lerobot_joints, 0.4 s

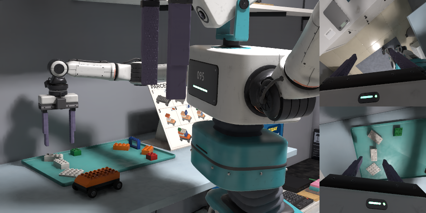R joints 72 67 -66 77 82 -95 85, 481 -497 101, -1 1 -100, -98 -21 0, 78. L joints -6 133 24 82 132 -107 10, 372 427 428, 0 0 -100, 0 -100 0, 128. Torso joints 388. Base. Camera 537 1010 507, -27 -95 -18, -96 27 2
{"right_j1.pos": 71.7, "right_j2.pos": 67.1, "right_j3.pos": -66.2, "right_j4.pos": 76.5, "right_j5.pos": 82.1, "right_j6.pos": -95.2, "right_j7.pos": 85.4, "right_grip.pos": 61, "left_j1.pos": -5.9, "left_j2.pos": 133.0, "left_j3.pos": 23.7, "left_j4.pos": 81.9, "left_j5.pos": 132.4, "left_j6.pos": -106.9, "left_j7.pos": 10.2, "left_grip.pos": 100, "t1.pos": 387.6, "forward.pos": 0.0, "left.pos": 0.0, "turn_left.pos": 0.0}

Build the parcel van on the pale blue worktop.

{"right_j1.pos": 72.0, "right_j2.pos": 62.1, "right_j3.pos": -64.8, "right_j4.pos": 54.8, "right_j5.pos": 77.9, "right_j6.pos": -92.4, "right_j7.pos": 94.3, "right_grip.pos": 61, "left_j1.pos": -5.9, "left_j2.pos": 133.0, "left_j3.pos": 23.7, "left_j4.pos": 81.9, "left_j5.pos": 132.3, "left_j6.pos": -106.9, "left_j7.pos": 10.2, "left_grip.pos": 100, "t1.pos": 387.5, "forward.pos": 0.0, "left.pos": 0.0, "turn_left.pos": 0.0}
